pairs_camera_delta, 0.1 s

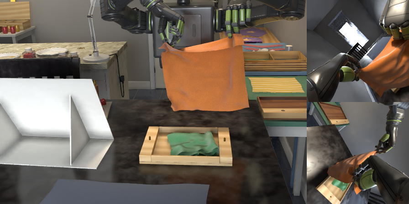R 61 -186 1249, -1 100 -2, 100 1 7, 0, tips 17 35 123, 24 46 124, 5 40 121, -10 43 56, -22 42 51. L 256 -213 1206, 0 100 -3, 39 3 92, 0, tips 17 -56 120, 24 -65 125, 4 -32 117, -10 -43 56, -22 -42 51. Base. Camera 1482, -4 -94 -35

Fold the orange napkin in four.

R: position x=+0 y=+0 z=+0 grip=+1 thumb thumb_x=+2 thumb_y=+27 thumb_z=-13 index index_x=-6 index_y=-15 index_z=-8 middle middle_x=-1 middle_y=-9 middle_z=-6 ring ring_x=+0 ring_y=+0 ring_z=+0 little little_x=+0 little_y=+0 little_z=+0 | L: position x=+0 y=+0 z=+0 thumb thumb_x=+2 thumb_y=-19 thumb_z=-12 index index_x=-2 index_y=+15 index_z=-5 middle middle_x=+0 middle_y=+1 middle_z=+0 ring ring_x=+0 ring_y=+0 ring_z=+0 little little_x=+1 little_y=+1 little_z=+0 | base forward=+0 left=+0 turn_left=+0.0
